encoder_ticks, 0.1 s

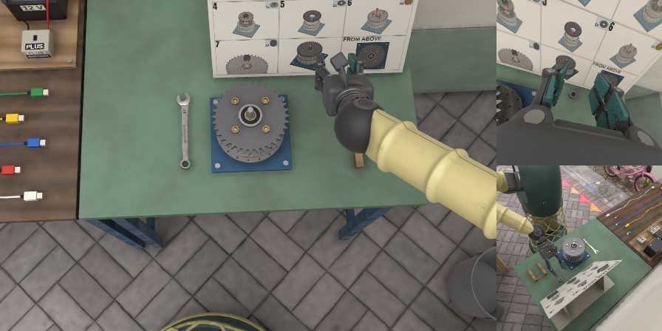R joints 137 29 42 117 61 33 86, 800 -42 136, 70 27 -67, 36 -93 0, 50. Torso joints 509. Camera 310 -22 1115, 25 8 -97, 31 -95 0
3602,2381,2529,3377,2737,2425,3022,50,509

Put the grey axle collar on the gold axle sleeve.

3539,2401,2550,3390,2611,2466,3105,50,509
